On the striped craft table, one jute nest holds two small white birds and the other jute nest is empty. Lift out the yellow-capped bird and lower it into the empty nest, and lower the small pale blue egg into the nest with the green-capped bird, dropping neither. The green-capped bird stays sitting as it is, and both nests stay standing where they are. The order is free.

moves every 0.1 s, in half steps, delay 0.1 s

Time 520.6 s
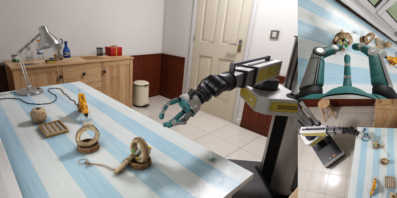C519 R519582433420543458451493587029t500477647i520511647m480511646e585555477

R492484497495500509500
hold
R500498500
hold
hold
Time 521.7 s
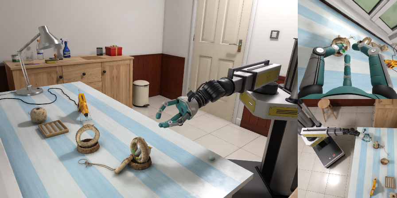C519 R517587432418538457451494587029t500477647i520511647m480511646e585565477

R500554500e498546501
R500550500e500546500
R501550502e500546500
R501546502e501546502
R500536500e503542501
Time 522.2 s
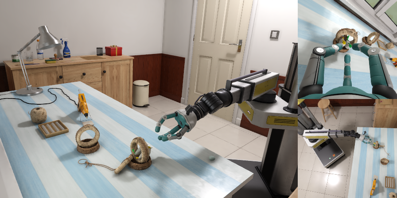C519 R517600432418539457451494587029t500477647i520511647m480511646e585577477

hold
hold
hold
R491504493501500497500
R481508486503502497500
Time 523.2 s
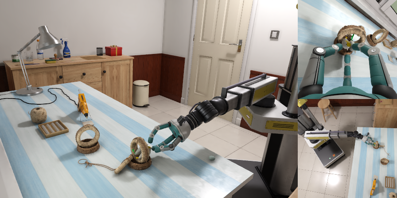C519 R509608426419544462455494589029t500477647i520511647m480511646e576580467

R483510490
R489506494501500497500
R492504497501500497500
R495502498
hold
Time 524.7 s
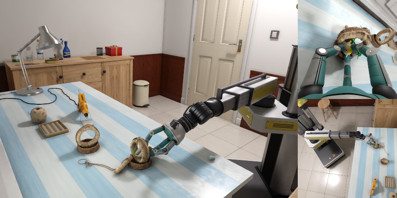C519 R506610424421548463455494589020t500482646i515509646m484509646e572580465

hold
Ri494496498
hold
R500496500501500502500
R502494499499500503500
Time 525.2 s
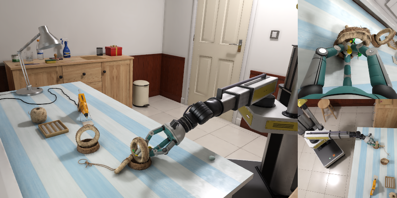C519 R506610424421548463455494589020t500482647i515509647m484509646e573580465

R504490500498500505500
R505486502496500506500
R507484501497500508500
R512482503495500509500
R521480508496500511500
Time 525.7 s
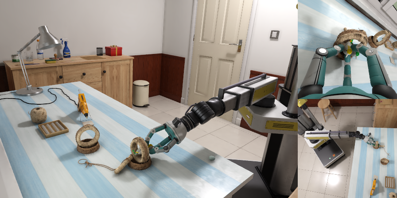C519 R507607424418543462455494589020t500482647i515509647m484509646e576580466

R536482517497500508500
R551490526498500505500
R558496542498494501500
R554504559501486497500
R530510568503480497500
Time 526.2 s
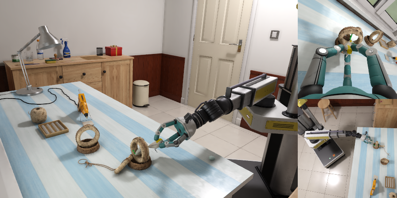C519 R518604431417538458453494588020t500482647i515509647m484509646e588580478

R492510562503478497500i494495497
R464508557503478497500
R451506552501476497500
R445504550501476497500
R440504548502476499500
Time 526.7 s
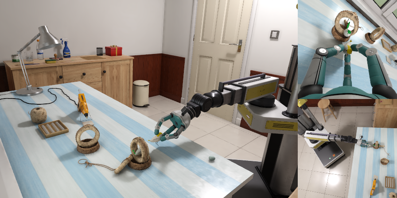C519 R513606447429542443436494576020t500482647i515509647m484509646e576580498

R432504549502474499500
R422502551502472499500
R416500552500470500500
R414500548500470500500
R413500545500470500500
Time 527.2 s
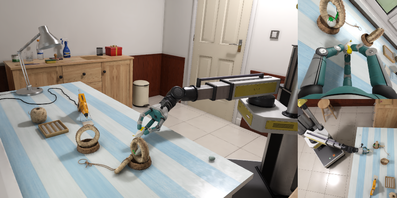C519 R494607460445543428419494558020t500482647i515509647m485509646e548580515

R412500543500470500500
R411500541501470502500
R409500537501470502500
R410500533500468500500
R411498530500468500500
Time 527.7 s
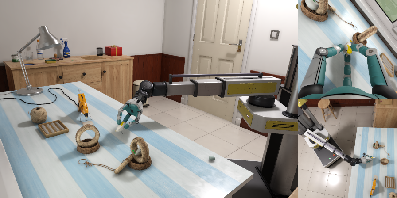C519 R471607470467543416406493534020t500482647i515509647m485509646e513580529

R413496525498468501500
R414496518498466501500
R413496510497464499500
R419494498497464499500i494494497m505496498
R431492486496464500500
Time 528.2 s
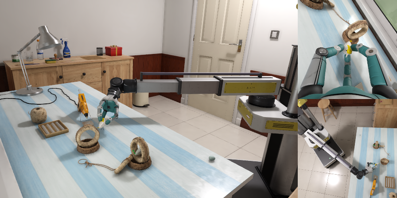C519 R449606474495541409400494503020t500482647i515509647m485509646e474580535

R448490477496468500500
R469492474496476500500
R485494480498484501500
R495496489498492501500
hold
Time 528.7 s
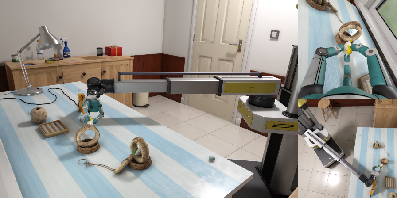C519 R440604469515538409402493481019t500482647i515508647m484509646e455580530

hold
hold
R502500490
R504500479500502500500
R508498464
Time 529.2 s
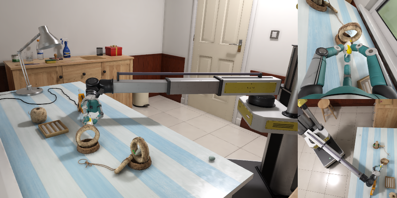C519 R440604467515538409402493481019t500482647i515508647m484509646e456580528

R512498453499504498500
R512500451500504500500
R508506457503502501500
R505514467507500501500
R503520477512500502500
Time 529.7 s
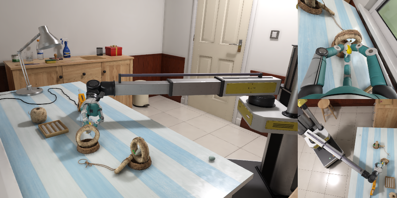C519 R443605455513540409402494483019t500482647i515508647m484509646e459580518

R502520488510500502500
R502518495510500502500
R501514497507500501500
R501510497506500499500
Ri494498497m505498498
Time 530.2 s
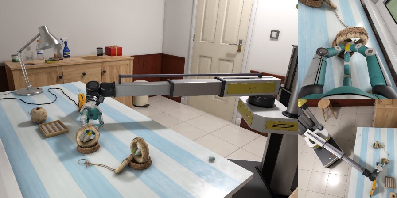C519 R443609454513547413402494482010t500487645i511504645m488506645e460580514

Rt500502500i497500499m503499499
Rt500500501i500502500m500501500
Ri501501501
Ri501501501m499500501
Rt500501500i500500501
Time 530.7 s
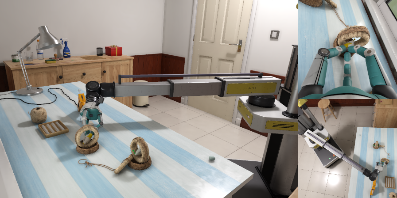C519 R443610454513548413402494482008t500487646i510505644m489507644e460580514

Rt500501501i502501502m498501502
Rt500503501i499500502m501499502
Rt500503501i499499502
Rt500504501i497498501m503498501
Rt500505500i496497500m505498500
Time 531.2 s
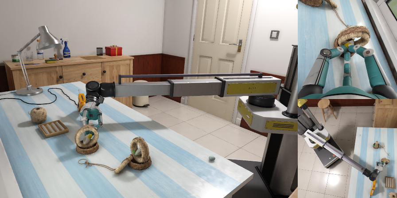C519 R443610454513548413402494482005t500491647i509505647m490506647e460580514

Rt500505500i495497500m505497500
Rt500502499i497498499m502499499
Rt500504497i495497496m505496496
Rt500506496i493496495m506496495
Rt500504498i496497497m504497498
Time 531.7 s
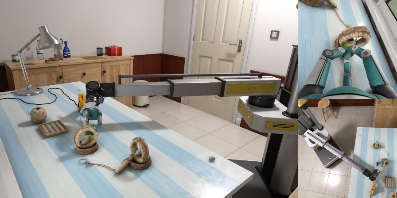C519 R443610454513548413402494482000t500493646i507504646m493504646e460580514

Rt500501500i498499500m501499500
Rt500498501i501501501m498501501
Rt500495500i504502500m495503500
Rt500492500i506504500m493504500
Rt500490499i509505499m491505500
Rt500492500
Rm496502500
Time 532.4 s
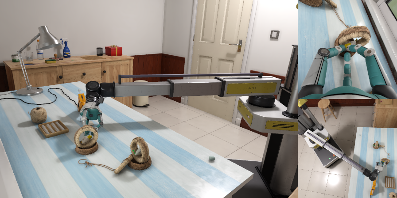C519 R443610454513548413402494482019t500483647i514509646m484509647e460580514

Rt500498500
hold
R499498503
R498496510498500501500
R497492519496500500500
R496484530491500500500
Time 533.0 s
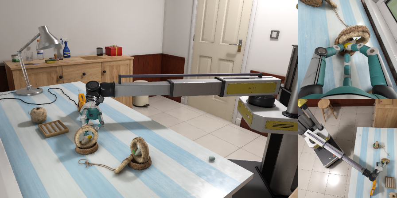C519 R443609456513546412402494482023t500481647i517510646m483510646e459580516

R494478542488500498500
R491474559486500497500
R490474563486500497500
R491480554490500498500
R495488535494500501500
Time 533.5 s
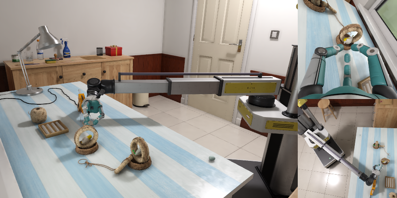C519 R440603469513536408402494483023t500481647i517510646m483510646e457580531

R497494514
R500498504500500500500
hold
hold
R498498501
R498488501e500488500
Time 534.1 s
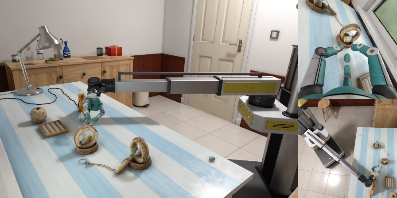C519 R440602471514535407402493483023t500481647i517510646m483510646e457580533

R500472500e500470500
R502454499e502458499
R500444500e501454502
R500440500e499454503
R500444500e501454502
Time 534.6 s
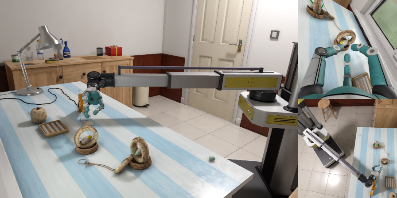C519 R440591471514534407402493483023t500481647i517510646m483510646e457570533

R500450500e500454500
R500460500e501454497
R500478500e501472497
hold
hold
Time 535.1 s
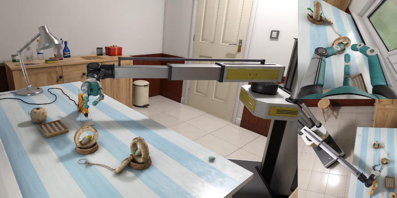C519 R440583471513536408402493483023t500481647i517510646m483510646e457561533

R500500500
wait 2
Rt500495502i505503502m496502502
Rt500478506i519511506m481511506
Rt500456505i539522505m462522505
Rt500445498i547527499m453527499
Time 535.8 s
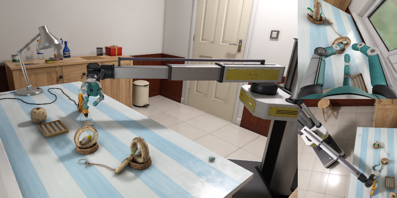C519 R440583471513535407402493483045t500468651i526515650m474515651e457561533

Ri538522495m462522495
Rt500476494
hold
Rm497502498
hold
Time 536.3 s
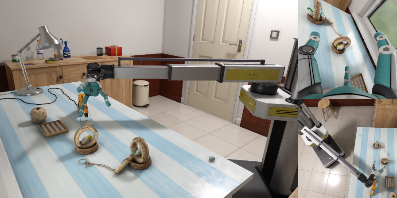C519 R440583471513535407402493483142t500418647i570540647m430540648e457561533

R502500499t500506500i499500499m501500499
R514508496504502500500t500511500i496498500m504498500
R528516494508504503500t500513500i493496500m507496500
R548524490513506505500t500510500i492495500m508495500
R563534485518508505500t500507500i491494500m509494500
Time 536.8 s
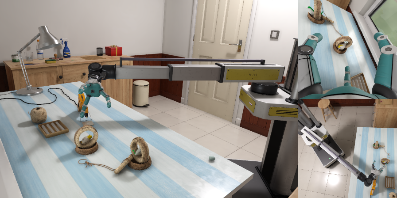C519 R444586470511539409401492485131t500429647i565538647m435538647e464561531

R581540480522510506500t500505500i491495500m509494500
R593544477525512507500t500504500i491495500m509495500
R602544478526512509500t500504500i491495500m509495500
R603542477525512507500t500505500i491495500m510495500
R603538477524512505500t500507500i491495500m509495500
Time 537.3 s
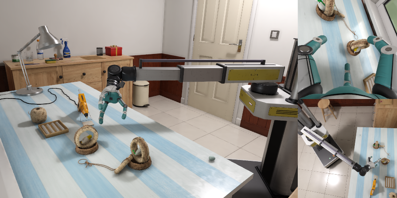C519 R467597465500557418401489492105t500437647i552530647m448530647e495561521

R605536476522512506500t500507500i491494500m510494500
R605530476521512504500t500508499i491494499m510494499
R608526477519514503500t500508499i490494496m510494495
R607522475517514504500t500508500i490494493m510494492
R609518474515512504500t500508500i490495489m510494488
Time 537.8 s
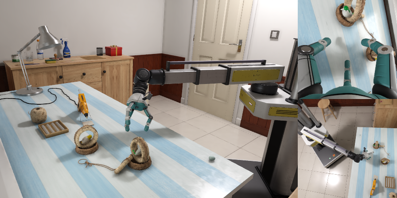C519 R494605459488571431401485502075t500449646i538522645m463521644e529561510

R609514474512514503500t500509497i491495489m509495490
R609510474511514504500t500510493i491495492m508495493
R611506474509514505500t500511489i496498496m503498497
R608504473506514504500t500511489i497498499m503498499
R609502470504516505500t500510493i498499500
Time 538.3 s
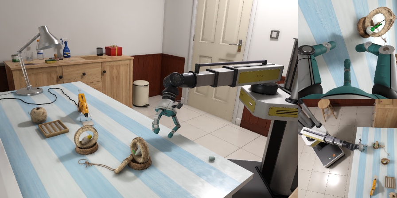C519 R523608453476577441403480513047t500464638i526515633m475514633e563561501

R608502468502516506500t500505500i497498499m503499499
R607502466503516507500t500499504i494496497m506497497
R607502464505518507500t500496501i499500500m501500500
R604502459506520504500t500500497
R601504456508520503500t500503496
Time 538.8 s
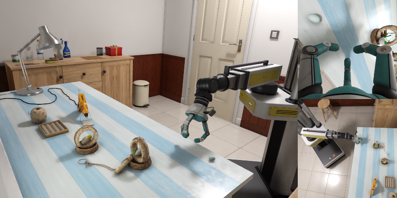C519 R551609444463577449407474527038t500468636i521512631m479512631e596561492

R592508456509518500500t500504498
R578512459510516498500t500503499i501500500
R554512470509512496500m499500500
R532508479507508497500
R515504489t500501500
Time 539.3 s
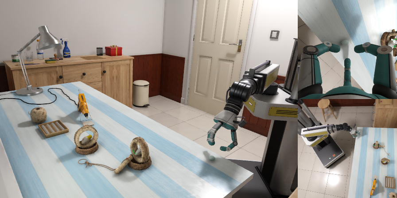C519 R571611435456581461412471538038t500472633i523513632m477513632e613561479

hold
hold
hold
hold
R500496500
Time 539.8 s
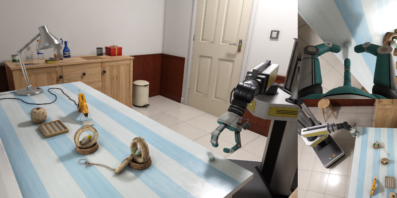C519 R572612434456582462412471538038t500473633i523513632m477513632e613561479

hold
hold
hold
R494504496502502495500
R488512492507504491500
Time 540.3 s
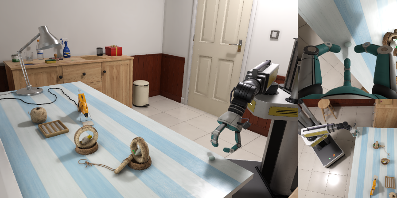C519 R572612434457582463412472538038t500473633i523513632m477513632e612561478

R478524485514510483500
R474532481520512476500
R476534480524510470500
R483530486523504468500
R489522494520500472500
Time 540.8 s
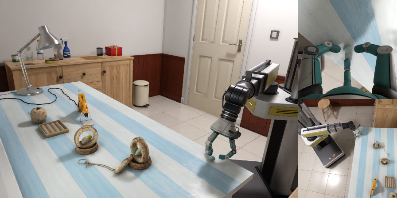C519 R567619430475595481410484541038t500473633i523513632m477513632e597561463

R492516497517500475500
R497510499515500480500
R499508498513500484500
R500504500510500487500
R499502498507500491500
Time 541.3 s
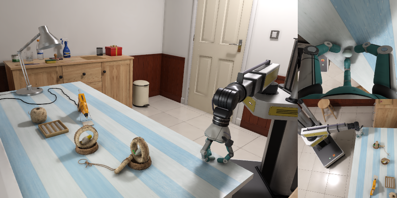C519 R566622430492599494408495540038t500473633i523513632m477513632e587561454

R500500500504500494500
R498500501
hold
R500500500
Rt500502500i499499500m501499500
Rt500505500i496498500m504498500
hold
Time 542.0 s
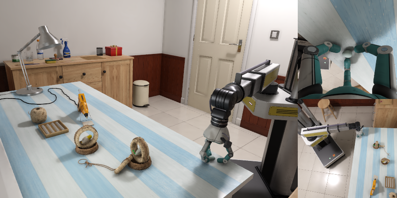C519 R566622430494600496408497540037t500474633i523513632m477513632e585561453

Rt500504500i496498500m504498500
Rt500503500i496498500m504498500
Rt500503500i496498500m504498500
Rt500503500i496498500m504498500
Rt500503500i496497500m504498500
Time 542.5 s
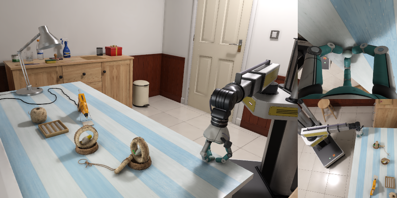C519 R566622430494600496408497540024t500480633i517510633m483510632e585561453

Rt500504500i496497500m504498500
Rt500504500i496497500m504498500
Rt500500499i499500499m501499499
Rt500501498i496498497m503498497
Rt500502497i495498496m504497496
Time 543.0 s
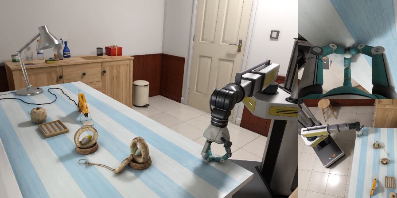C519 R566622430494600496408497540018t500482633i515508633m486509633e585561453

Rt500504498m505497497
Rt500503499i496498498
hold
hold
R500498500497500503500
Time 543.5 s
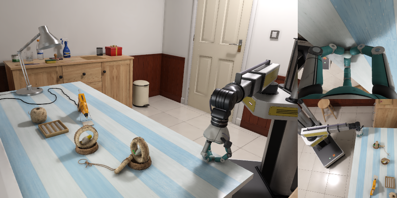C519 R566622430494600496408497540017t500483632i514508632m486508632e585561453

R501498502495500509500
R503496503491500515500
R503492503486500519500
R506488504482500523500
R509480507478500529500
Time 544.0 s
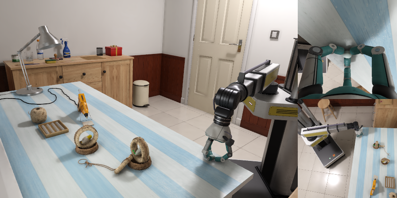C519 R566621430483598488409489540017t500483632i514508632m486508632e593561460

R512470508474500535500
R506462508472504536500
R468464501476518530500
R425470489479532522500
R401470482482536519500
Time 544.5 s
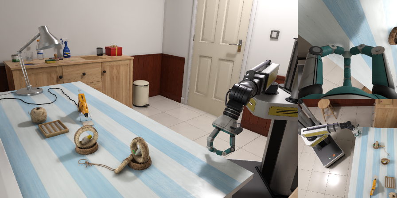C519 R563613431455584471418474552017t500483632i514508632m486508632e604561469

R398466486483536521500
R402460490483536527500
R406452491485536531500
R411446491486534532500
R414442492487532534500
